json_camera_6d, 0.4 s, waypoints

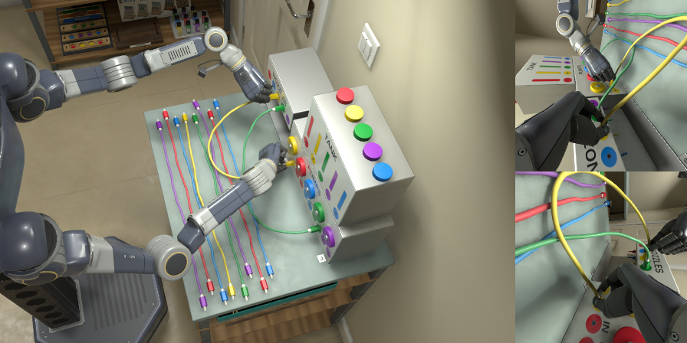R 78 -23 1505, 62 19 76, -31 -84 45, 0, tips 17 38 124, 18 56 125, 6 45 63, -10 43 56, -22 41 51. L 28 -228 1495, 61 22 77, -28 -84 46, 0, tips 16 -39 124, 18 -54 126, 7 -45 63, -10 -43 56, -22 -42 51. Base. Camera 2194, 6 -50 -87
{"right": {"position": [0.078, -0.023, 1.505], "rotation": [-0.721, 0.515, 0.464, -0.305, -0.837, 0.455], "gripper": 0.000, "thumb": [0.017, 0.038, 0.124], "index": [0.018, 0.056, 0.125], "middle": [0.006, 0.045, 0.063], "ring": [-0.010, 0.043, 0.056], "little": [-0.022, 0.041, 0.051]}, "left": {"position": [0.028, -0.228, 1.495], "rotation": [-0.743, 0.496, 0.449, -0.283, -0.841, 0.461], "gripper": 0.000, "thumb": [0.016, -0.039, 0.124], "index": [0.018, -0.054, 0.126], "middle": [0.007, -0.045, 0.063], "ring": [-0.010, -0.043, 0.056], "little": [-0.022, -0.042, 0.051]}, "base": [0.000, 0.000, 0.000]}

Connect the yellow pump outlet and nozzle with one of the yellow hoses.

{"right": {"position": [0.097, -0.022, 1.506], "rotation": [-0.713, 0.509, 0.482, -0.291, -0.840, 0.458], "gripper": 0.000, "thumb": [0.019, 0.067, 0.110], "index": [0.022, 0.028, 0.110], "middle": [0.006, 0.045, 0.063], "ring": [-0.010, 0.043, 0.056], "little": [-0.021, 0.041, 0.052]}, "left": {"position": [0.048, -0.233, 1.502], "rotation": [-0.727, 0.507, 0.463, -0.293, -0.839, 0.458], "gripper": 0.000, "thumb": [0.019, -0.070, 0.110], "index": [0.023, -0.023, 0.109], "middle": [0.007, -0.045, 0.063], "ring": [-0.011, -0.043, 0.056], "little": [-0.021, -0.042, 0.051]}, "base": [0.001, 0.000, -0.001]}
